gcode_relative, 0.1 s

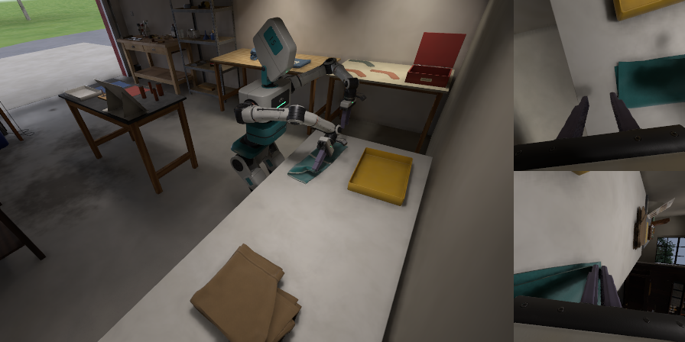R 481 -198 51, 0 -87 -50, -17 -49 85, 6. L 472 237 116, 0 0 -100, -6 -100 0, 46. Base. Camera 883 -1229 872, -49 63 -61, 81 58 -5

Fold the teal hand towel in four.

T1 G91 G1 X-3.0 Y0.2 Z-0.2 A0.0 B0.0 C0.0 S0.0
